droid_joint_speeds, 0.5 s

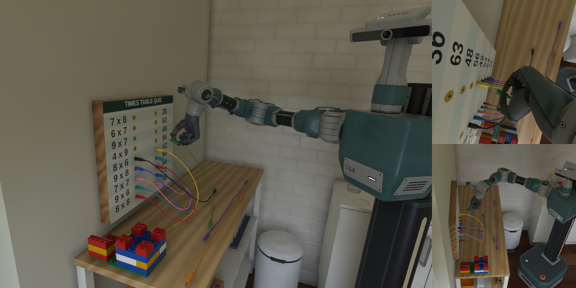R joints 86 66 -69 94 -107 97 -10, 592 -382 261, 71 20 -68, -50 -55 -68, 0, tips 18 35 106, 19 55 108, 6 45 65, -10 42 58, -21 41 53. Torso joints 592. Base. Camera 667 543 511, -25 -93 -26, -97 24 5

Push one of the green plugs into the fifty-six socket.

[-0.07, -0.02, 0.00, -0.16, -0.04, -0.25, -0.27, 0.99, -0.001, 0.005, -0.003, 0.000, -0.002, -0.002, 0.000, 0.000, -0.004, 0.000, 0.002, -0.004, -0.002, 0.002, -0.004, 0.000, 0.000, 0.000, 0.000]
